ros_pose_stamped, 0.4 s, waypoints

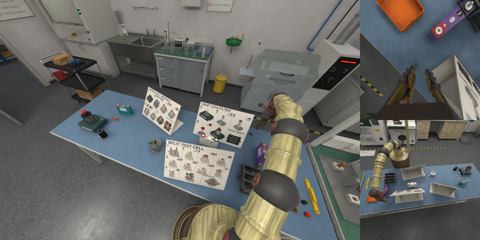R 793 -281 158, -1 0 -100, -69 72 0, 28. Base. Camera 58 205 922, 64 15 -75, 22 -97 0
pose: {position: {x: 0.7929, y: -0.2815, z: 0.1582}, orientation: {x: 0.371, y: -0.929, z: 0.001, w: 0.003}}
gripper: {position: 0.0278}
base: {forward: 0.0000, left: 0.0000, turn_left: 0.000}

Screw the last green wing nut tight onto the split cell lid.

pose: {position: {x: 0.8237, y: -0.2808, z: 0.0549}, orientation: {x: 0.367, y: -0.930, z: 0.005, w: 0.000}}
